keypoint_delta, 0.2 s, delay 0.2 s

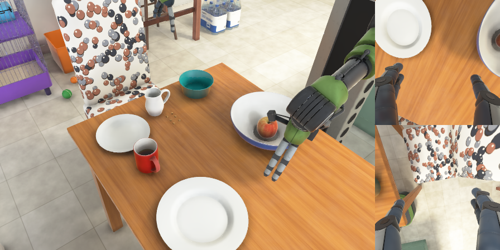R -97 647 1349, -11 99 2, -54 -8 84, 126, tips 0 -75 146, 12 74 147, -12 74 147. L 268 645 540, -15 99 0, 55 8 83, 126, tips 0 75 145, 12 -74 147, -12 -74 147. Camera 840, 1 70 72, 100 -1 0

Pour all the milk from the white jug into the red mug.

R494504483508504521494496498t500505500i500495500m500495500 L501514507486507490496490486
